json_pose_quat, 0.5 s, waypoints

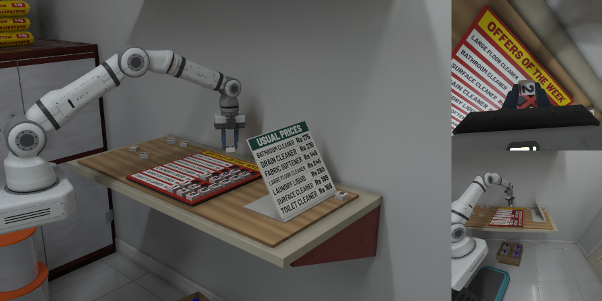R 759 -42 956, 0 0 -100, 92 -39 0, 33. Base. Camera -110 -1522 1501, 47 82 -31, 86 -50 -1
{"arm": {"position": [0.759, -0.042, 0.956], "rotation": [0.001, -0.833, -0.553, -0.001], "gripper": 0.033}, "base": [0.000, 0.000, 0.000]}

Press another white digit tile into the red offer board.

{"arm": {"position": [0.764, -0.130, 0.929], "rotation": [-0.003, -0.617, -0.787, 0.002], "gripper": 0.024}}
